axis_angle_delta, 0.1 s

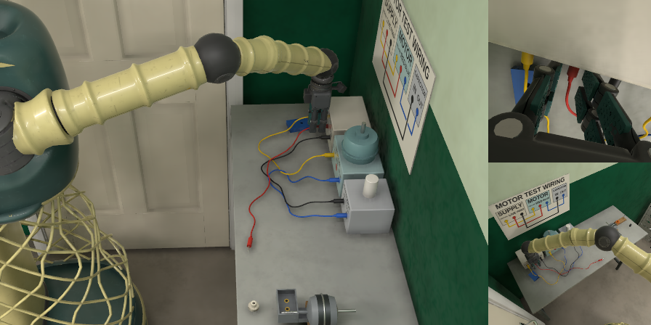R 912 132 57, 0 0 -100, -11 -99 0, 28. Camera 458 -1335 1323, 11 72 -69, 99 -15 0

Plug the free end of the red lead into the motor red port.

position: -0.3 0.0 1.2; rotation: 0.08 -1.00 0.00 0.7
